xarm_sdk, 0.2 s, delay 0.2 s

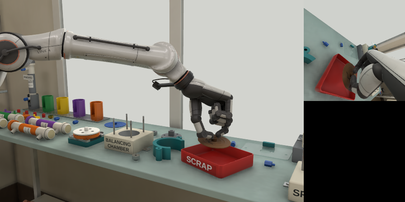R 498 -684 83, -19 -29 -94, 76 -65 5, 1, tips 24 49 155, 26 80 157, 9 64 89, -14 61 80, -31 59 73. Camera -392 -882 375, 89 41 -19, 42 -91 -1
arm.set_servo_cartesian([497.7, -684.3, 83.1, 177.1, 20.3, 48.4])
arm.set_gripper_position(7)
arm.move_thumb(24.2, 49.4, 154.8)
arm.move_index(25.7, 79.9, 157.2)
arm.move_middle(9.4, 63.7, 89.0)
arm.move_ring(-14.1, 60.7, 79.6)
arm.move_little(-31.4, 59.3, 72.6)

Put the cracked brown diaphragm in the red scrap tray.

arm.set_servo_cartesian([500.8, -689.0, 25.2, 177.2, 20.2, 48.4])
arm.set_gripper_position(0)
arm.move_thumb(25.1, 56.3, 151.8)
arm.move_index(26.8, 73.5, 153.5)
arm.move_middle(9.4, 63.5, 89.2)
arm.move_ring(-14.3, 61.1, 79.2)
arm.move_little(-30.8, 59.0, 73.0)
